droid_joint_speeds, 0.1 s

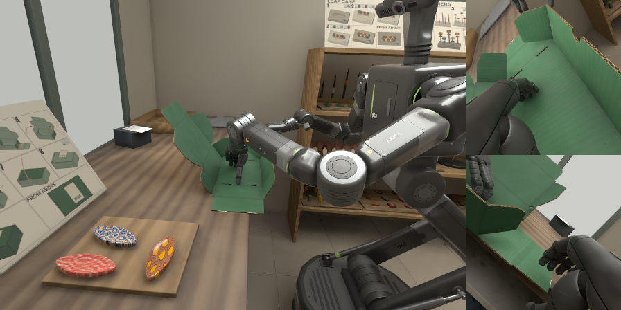R joints -6 39 1 131 28 -45 14, 448 -251 807, 47 13 -87, 84 23 49, 56, tips 15 11 124, 21 82 126, 4 82 125, -12 82 121, -27 84 109. L joints 64 23 -57 80 78 -71 -44, 540 36 788, 8 2 -100, -7 100 1, 96, tips 15 19 119, 20 -117 117, 3 -117 116, -12 -119 114, -28 -115 94. Torso joints 216. Base. Camera 506 849 1167, 6 -93 -35, -100 -8 4

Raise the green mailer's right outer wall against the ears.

[-0.64, -0.21, -0.11, -0.52, -0.14, 1.68, -0.40, 0.41, 0.000, 0.000, 0.000, 0.000, 0.000, 0.000, 0.000, 0.000, 0.000, 0.000, 0.000, 0.000, 0.000, 0.000, 0.000, 0.00, -0.01, 0.00, -0.02, 0.00, 0.00, -0.01, 0.00, 0.000, 0.000, 0.000, 0.000, 0.000, 0.000, 0.000, 0.000, 0.000, 0.000, 0.000, 0.000, 0.000, 0.000, 0.000, 0.000, 0.000, 0.000, 0.00]
